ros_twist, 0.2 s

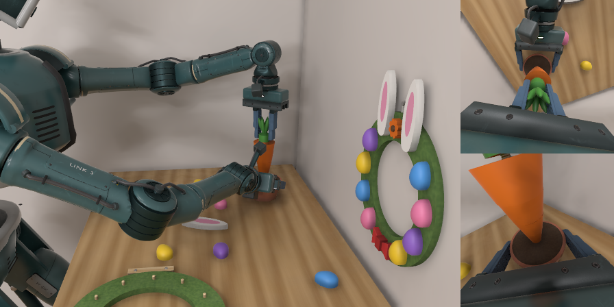R 607 165 842, 45 79 -41, 87 -49 1, 98. L 609 169 979, 0 0 -100, -77 63 0, 30. Base. Camera 384 -919 1317, 11 94 -33, 99 -12 0

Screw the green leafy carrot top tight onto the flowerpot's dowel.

right_twist: {linear: {x: 0.000, y: 0.000, z: 0.000}, angular: {x: 0.00, y: 0.00, z: 0.00}}
right_gripper: {position: 0.094}
left_twist: {linear: {x: 0.003, y: -0.002, z: 0.000}, angular: {x: -0.01, y: -0.01, z: -2.11}}
left_gripper: {position: 0.026}
cmd_vel: {linear: {x: 0.000, y: 0.000}, angular: {z: 0.00}}
